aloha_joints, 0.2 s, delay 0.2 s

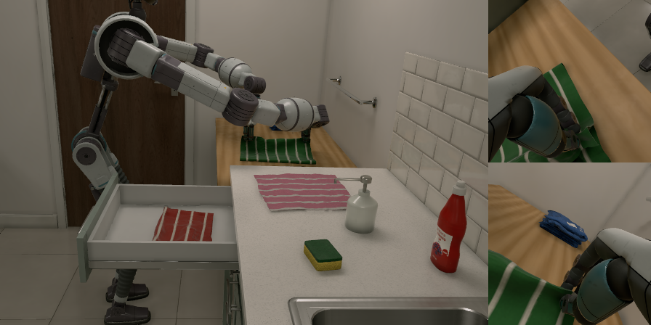R joints 82 23 -70 52 121 -51 -74, 887 -11 879, 9 36 -93, 24 90 37, 0, tips 22 49 152, 30 68 154, 6 69 153. L joints 95 37 -95 102 86 -67 -40, 612 61 879, 9 35 -93, 23 90 36, 0, tips 21 -47 154, 30 -66 156, 6 -64 155. Torso joints 508. Base. Camera 31 -2035 1503, 25 91 -33, 97 -25 5
[1.662, 0.637, -1.662, 1.780, 1.509, -1.171, -0.699, 0.00, 0.021, -0.047, 0.154, 0.030, -0.066, 0.156, 0.006, -0.064, 0.155, 1.429, 0.396, -1.218, 0.904, 2.119, -0.887, -1.284, 0.00, 0.022, 0.049, 0.152, 0.030, 0.068, 0.154, 0.006, 0.069, 0.153, 0.508, 0.000, 0.000, 0.000]

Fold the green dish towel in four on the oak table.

[1.661, 0.633, -1.661, 1.782, 1.507, -1.172, -0.692, 0.38, 0.021, -0.024, 0.154, 0.030, -0.090, 0.156, 0.006, -0.091, 0.154, 1.428, 0.402, -1.215, 0.910, 2.119, -0.889, -1.284, 0.37, 0.021, 0.026, 0.154, 0.030, 0.090, 0.155, 0.006, 0.090, 0.155, 0.508, 0.000, 0.000, 0.000]
